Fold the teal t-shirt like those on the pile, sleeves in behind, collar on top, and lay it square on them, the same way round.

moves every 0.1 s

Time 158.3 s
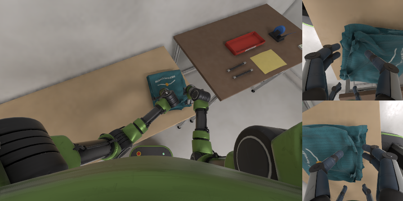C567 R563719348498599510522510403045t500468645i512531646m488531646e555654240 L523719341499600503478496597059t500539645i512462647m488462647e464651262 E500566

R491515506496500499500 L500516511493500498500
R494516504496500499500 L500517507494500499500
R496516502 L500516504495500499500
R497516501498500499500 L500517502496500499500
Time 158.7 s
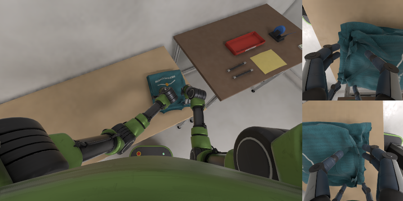C567 R561725350499600506522506403045t500468645i512531646m488531646e556654245 L523725344500600496478504597059t500539645i512462647m488462647e468649268 E500566

R498515500498500500500 L500516501497500499500
R498514500 L499515500
R499512500499500500500 L500513500499500499500
R499510499 L499510500
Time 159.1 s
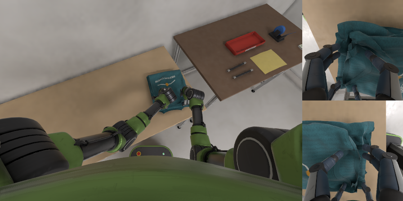C567 R561730350499600504522504403045t500468645i512531646m488531646e556654247 L523730344501600493478507597059t500539645i512462647m488462647e470647270 E500566

R499507499 L499507499
L499504499
hold
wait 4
R499500500
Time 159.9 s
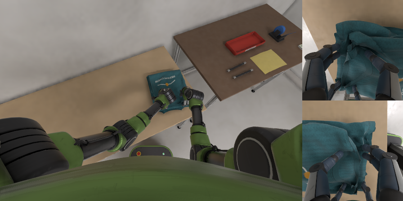C567 R561731350499600504522504403045t500468645i512531646m488531646e556654248 L523732345502600493478507597059t500539645i512462647m488462647e470647271 E500566

hold
hold
hold
R500499498t500504500i500496500m500496500 L500499498t500496500i500504500m500504500
R500499497i500495500 L500499497t500495500i500505500m500505500
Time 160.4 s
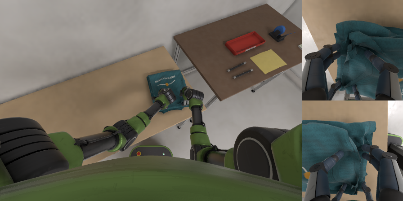C567 R561731350499600504522504403042t500470645i512529646m488529646e556654248 L523732344502600493478507597056t500537646i512464647m488464647e470647271 E500566

R500499496t500505500m500495500 L500499496t500495500i500505500m500505500
R500499496t500505500i500495500m500496500 L500500495t500495500i500505500m500505500
R500499496t500504500i500496500m500496500 L500500495t500495500i500505500m500505500
R500499496t500504500i500496500m500496500 L500500495t500495500i500505500m500505500
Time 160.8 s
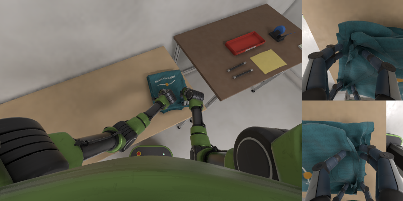C567 R561731350499600504522504403031t500476645i512523646m488524646e556654247 L524732343501600493478507597044t500531646i512470647m488470647e470647270 E500566

R500499496t500504500i500496500m500496500 L500499496t500495500i500505500m500506500
Rt500504500i500496500m500496500 L500499496t500495500i500505500m500506500
R500500497t500504500i500496500m500496500 L500499496t500495500i500506500m500506500
R500500496t500504500i500496500m500496500 L500499496t500495500i500505500m500506500
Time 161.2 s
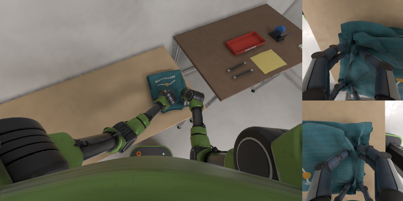C567 R562731349499600504522504403022t500480645i512519646m488519646e556654246 L524732342501600493478507597032t500525646i512476647m488476647e470648269 E500566

R500499496t500504500i500496500m500496500 L500499496t500495500i500506500m500506500
R500499496t500504500i500496500m500496500 L500499496t500495500i500506500m500506500
R500499497t500504500i500496500m500496500 L500500495t500495500i500506500m500506500
R500499497t500504500i500495500m500496500 L500500495t500495500i500506500m500506500
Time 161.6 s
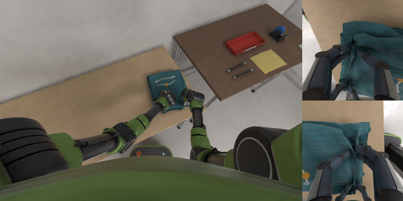C567 R562731348499600504522504403012t500485645i512514646m488515646e556654245 L524732341501600493478507597019t500519646i512483647m488483647e469648269 E500566

Rt500504500i500495500m500496500 L500499496t500495500i500506500m500506500
R500499498t500504500i500495500m500496500 L500499496t500495500i500506500m500506500
Rt500504500i500495500m500496500 L500499496t500494500i500506500m500506500
Rt500505500i500495500m500496500 L500500495t500494500i500506500m500506500
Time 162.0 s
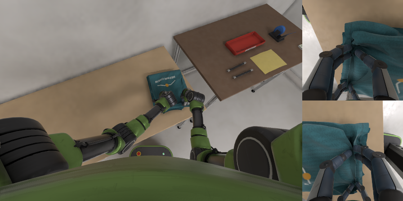C567 R562731347499600504522504403003t500490645i512509647m488510646e556654245 L524732340502600494478507597006t500513646i512489647m488490647e469648268 E500566

R499499499t500505500i500495500m500495500 Lt500494500i500506500m500506500
Rt500505500i500495500m500495500 Lt500494499i500506499m500506499
Rt500506500i500494500m500495500 Lt500494499i500507499m500507499
Rt500504499i500493499m500494499 L499499499t500494499i500507499
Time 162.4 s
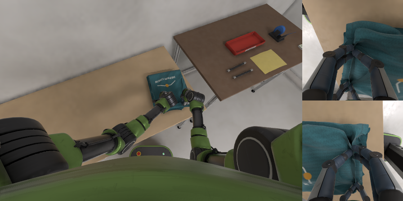C567 R562731347499600504522504403000t500492647i512506648m488508648e556654245 L524732339502600494478507597000t500507646i512495647m488497647e469648268 E500566

Rt500502499m500493499 Lt500495500
Rt500506498i500495498m500496499 Lt500494500
Rt500511495i500492496m500494497 Lt500496498i500504498m500504498
Rt500515493i500489494m500491495 Lt500492496i500508497m500508497
Rt500516493i500488494m500490495 Lt500488493i500512495m500511495
Lt500488494m500511495
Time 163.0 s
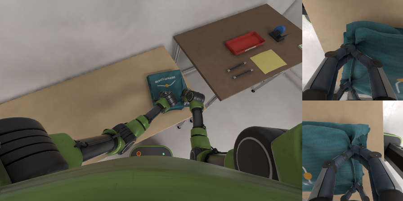C567 R562731347499600504522504403000t500493647i512505648m488505647e556654245 L524732339502600493478507597000t500505645i512498647m488498647e469648268 E500566

hold
hold
L500500500
hold
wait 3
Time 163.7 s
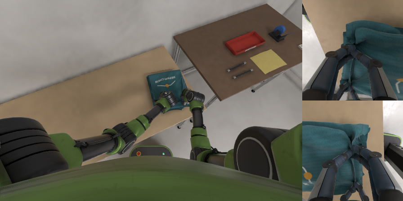C567 R562731347499600504522504403000t500493647i512505648m488505647e556654245 L525732339502600493478507597000t500505645i512499647m488499647e469648268 E500566

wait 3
R499498499 L499498498
R499497498501500500500 L499497498501500500500
R500496497502500500500 L499496497502500501500
R500495496503500501500 L500495497504500501500
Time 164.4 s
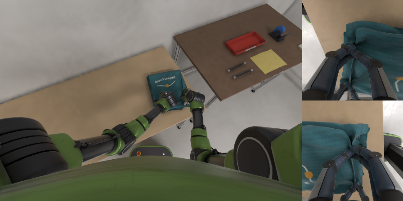C567 R562730347499600505522505403000t500493647i512505648m488505647e556654244 L525731339501600495478505597000t500505645i512499647m488499647e469649267 E500566

R500494496503500501500 L500493496505500501500
R500493495504500501500 L501493495505500501500
R501493495504500501500 L501493494506500501500
R501495493505500501500 L501494493506500501500
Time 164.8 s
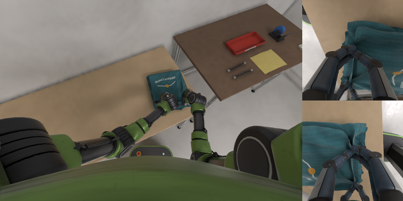C567 R562728346498600509522510403000t500493647i512505648m488505647e555654241 L525729338500600502478498598000t500505645i512499647m488499647e467650265 E500566

R501495493505500501500 L500495492506500501500
R501495492506500501500 L501495492506500501500
R501496492505500501500 L501496492506500502500
R501497494504500501500 L500497494505500501500
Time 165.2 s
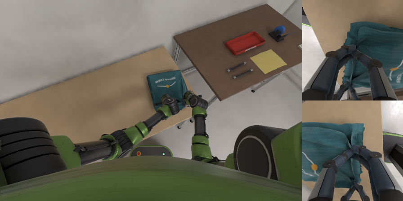C567 R563727344496599516522516404000t500493647i512505648m488505647e555654236 L525727336498600509478491597000t500505645i512499647m488499647e466651261 E500566

L500498496503500501500
R499499498
hold
Lt500501500i500499500m500499500
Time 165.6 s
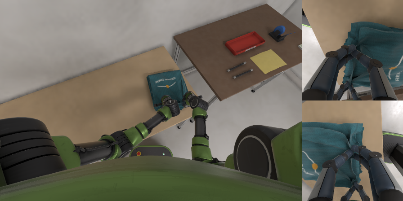C567 R563727343496598517522517404000t500493647i512505648m488505647e554654234 L525727335497599510478489597000t500505645i512499647m488499647e465651260 E500566

Li500497500m500497500
hold
Li500499499
Lt500496499i500502499m500502499
Lt500494498i500504498m500504498
Lt500495498i500503498
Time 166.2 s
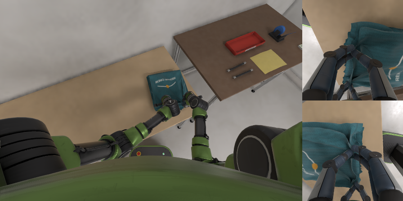C567 R563727343496598517522517404000t500493647i512505648m488505647e554654234 L525727335497599510478489597000t500504645i512496647m488496647e465651260 E500566

Lt500498499i500502499m500502499
hold
Lt500497499i500503499m500503499
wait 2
Lt500498499i500502499m500502499
Lt500499499m500501499
hold
Lt500497499i500503499m500503499
Lt500494497i500504498m500505498
hold
Lt500496498i500503498m500503498
Lt500496498i500504498m500504498
Lt500495498i500505498m500505498
Lt500494497i500506498
Li500505498
Lt500495498i500504498m500504498
Lt500496498i500503498m500503498
L500499500t500503500i500496500m500496500
L499499501499500499500t500514501i500487501m500487501
L499499503498500499500t500515501i500487500m500487500
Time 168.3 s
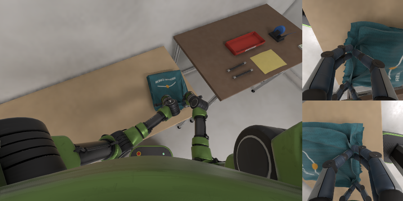C567 R563727343496598517522517404000t500493647i512505648m488505647e554654234 L525727336498600510478490597005t500511645i512490647m488490646e465651261 E500566

L499499504497500499500t500516500i500484500m500484500
L500499504497500499500t500510500
L500499504497500499500
L499500503497500499500
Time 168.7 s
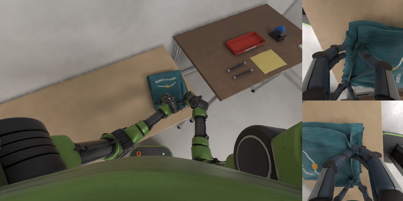C567 R563727343496598517522517404000t500493647i512505648m488505647e554654234 L526727337499600506478494597029t500524645i512477646m488477646e466650262 E500566

L499501503
L499502503498500500500
L499504502498500500500
L499505501498500499500
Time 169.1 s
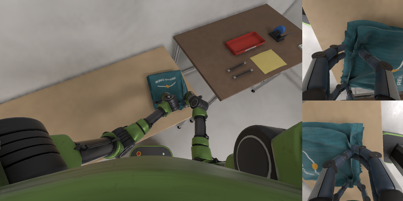C567 R563727343496598517522517404000t500493647i512505648m488505647e554654234 L526728338499600503478497597030t500524645i512477646m488477646e467650264 E500566

L499506500498500499500
L499508500
L499510500498500500500
L499510499
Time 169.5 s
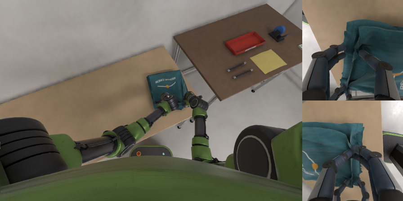C567 R563727343496598517522517404000t500493647i512505648m488505647e554654234 L525731339500600501478499598030t500524645i512477646m488477646e468649265 E500566

L499509499
L499508499
L500506499
hold
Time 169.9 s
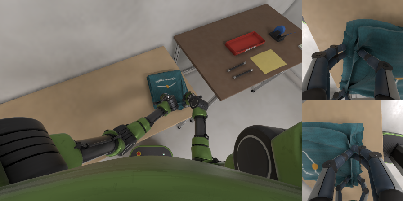C567 R563727343496598517522517404000t500493647i512505648m488505647e554654234 L526734338500600500478500597030t500524645i512477646m488477646e469649266 E500566

L499501499
hold
hold
hold
hold
hold
hold
Lt500501501
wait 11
Lt500502500
hold
hold
hold
Lt500501500
hold
hold
hold
hold
hold
hold
hold
hold
hold
hold
Lt500501501
hold
hold
hold
hold
hold
hold
Lt500501500
hold
hold
L500500498t500495500i500504500m500504500
L500500497
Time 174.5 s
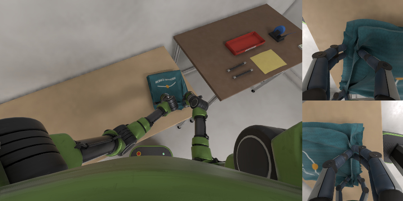C567 R563727343496598517522517404000t500493647i512506648m488505647e554654234 L526734338500600500478499597027t500522646i512478646m488478646e470649267 E500566

L500500496t500495500i500504500m500504500
L500500495t500495500i500504500m500504500
Lt500495500i500504500m500504500
L500500495t500494500i500504500m500504500
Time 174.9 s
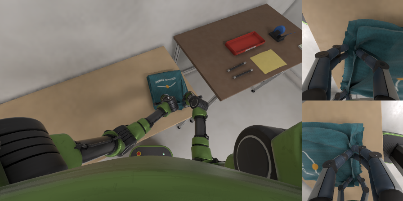C567 R563727343496598517522517404000t500493647i512506648m488505647e554654234 L526734337500600500478499597017t500517646i512483646m488483646e469649266 E500566

Lt500494499i500505500m500504500
L500500495t500494499m500504500
L500499495t500494500i500505500m500504500
L500499495i500505500m500504500
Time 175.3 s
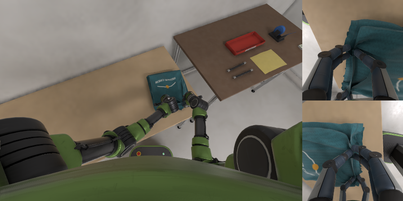C567 R563727343496598517522517404000t500493647i512506648m488505647e554654234 L526734336500600500478499598006t500511646i512488647m488487646e469649265 E500566

L500500497t500495500i500505500m500504500
L500500498t500494500i500505500m500505500
Lt500494499i500505500m500505500
Lt500493499i500505500m500505500
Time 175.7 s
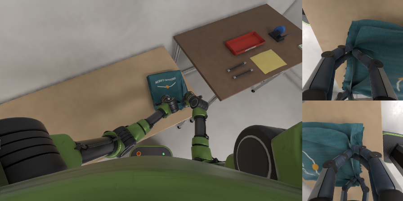C567 R563727343496598517522517404000t500493647i512506648m488505647e554654234 L526734336500600500478499598000t500507646i512493647m488492647e469649265 E500566

Lt500498499i500506500m500505500
Li500506499m500506499
Li500506499m500507499
Lt500495498i500503498m500503498
Lt500490496i500505497m500506497
Lt500486494i500508496m500509496
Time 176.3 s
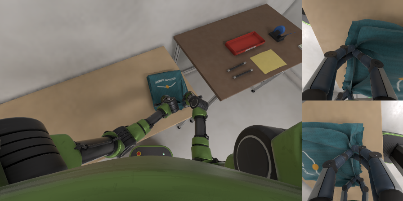C567 R563727343496598517522517404000t500493647i512506648m488505647e554654234 L526734336500600500478500598000t500507646i512498646m488494647e469649265 E500566

Lt500486494m500510496
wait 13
L499499499
R500500499501500500500 L499498499501500500500
R500500498502500500500 L499496498503500500500
R500500498502500500500 L500494498504500501500
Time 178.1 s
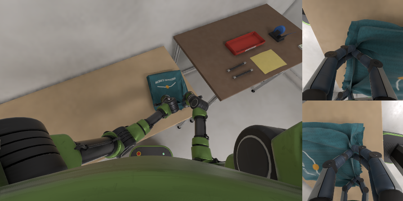C567 R563727343496598518522518404000t500493647i512506648m488505647e554654234 L526734336500600502478498598000t500506646i512498646m488494647e468649264 E500566

R500499498503500500500 L500493497506500501500
R500500498504500501500 L500492496507500502500
R500500497505500501500 L500492495508500502500
R500501496506500501500 L501493495509500502500
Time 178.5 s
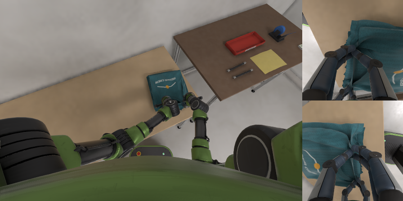C567 R563727343495597522522522405000t500493647i512506648m488505647e554654232 L526731335498600509478490597000t500506646i512498646m488494647e467650262 E500566

R500501495506500501500 L500494494510500502500
R501501494507500502500 L501496493511500502500
R502502493508500502500 L501497492512500503500
R503503491509500502500 L502497490513500503500
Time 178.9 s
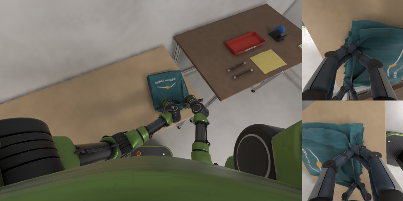C567 R564728342493595530521530407000t500493647i512506648m488505647e552653229 L527730333495597522478478595000t500506646i512498646m488494647e466651258 E500566

R502503490509500502500 L501498489513500503500
R502503490509500502500 L502499489513500503500
R502503489510500502500 L502500489513500503500
R503503490510500502500 L502501489513500503500
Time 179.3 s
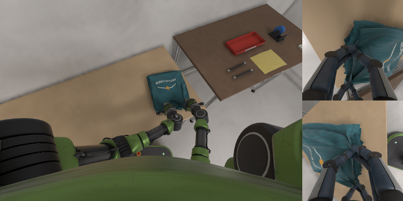C567 R564729339491591540521541411000t500493647i512506648m488505647e550652225 L528729330491593537479462590000t500505646i512499646m488494647e466652256 E500566

R503503490510500502500 L501502490513500503500
R502503491510500502500 L502502490512500503500
R502502491509500502500 L502502491510500502500
R502502492508500502500 L501503492509500502500
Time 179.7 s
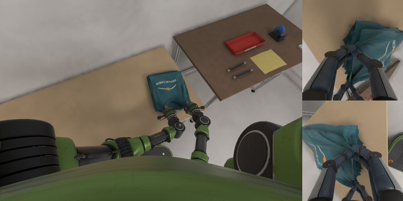C567 R565730336488586550519552417000t500493647i512506648m488505647e547651222 L528730328488586550481449584000t500505646i512499646m488494647e468651254 E500566

R501501494506500501500 L500503494507500502500
R500500496505500501500 L500502495505500501500
R500500497
L500500498501500500500
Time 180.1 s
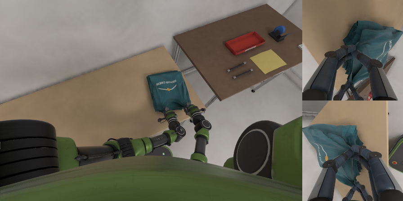C567 R566731335487582556518557420000t500493647i512506648m488505647e546651222 L529731326487582556482443580000t500505646i512499646m488494647e470651254 E500566

hold
hold
L499499499
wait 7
R499500499t500512494i500490495m500493497 L499500499t500491495i500505497m500508496
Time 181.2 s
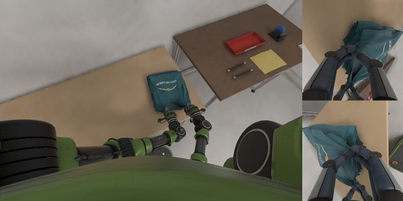C567 R566731335487582556518557420000t500493647i512506648m488505647e546651222 L528731326487582556482443580000t500505646i512499646m488494647e470651254 E500566

R499501498t500500497i500501498m500503499 L499501499t500502498i500494499m500498498
R499503498t500488499i500513499m500514500 L499503498t500514499i500485500m500487499
R499504497499500500500t500483499i500517499m500517500 L500504498499500500500t500515500i500481501m500484500
R500505497t500484500i500515500m500515500 L500505497t500516501i500484501m500486501
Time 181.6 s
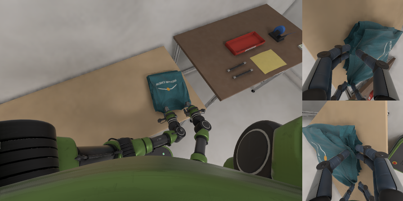C567 R566732334487582555518557420021t500480645i512518647m488518647e546651222 L529732326487582555482443580018t500518645i512484646m488482647e470651254 E500566

R500506497498500499500t500492500m500508500 L500506497498500499500t500509501
R500506496498500499500i500503500m500503500 L500507496498500499500m500497500
R499506496498500499500 L500507496497500499500t500501500
R499506495498500499500 L500506495
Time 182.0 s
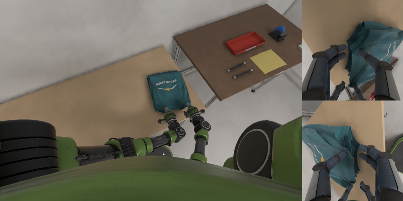C567 R566734333488584553519555418030t500476645i512523647m488523647e546651222 L529734325488584553481445582030t500524646i512477646m488477647e471650255 E500566

R499506494497500499500 L500506494497500499500
R499506493497500499500 L501505494497500499500
R499505493496500499500 L501505493496500499500
R499505492496500499500 L501505493496500499500
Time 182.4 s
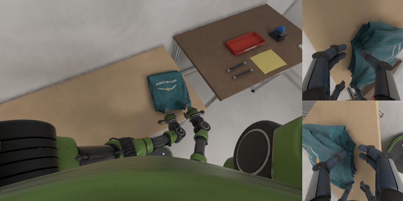C567 R566737331489586550519551416030t500476645i512523647m488523647e546651222 L529737323489586550481449584030t500524645i512477646m488477647e471650255 E500566

R500504492496500499500 L502504492496500499500
R500503491496500499500 L502504492496500499500
R500503491496500499500 L502503491496500499500
R501503491496500499500 L501503491496500499500
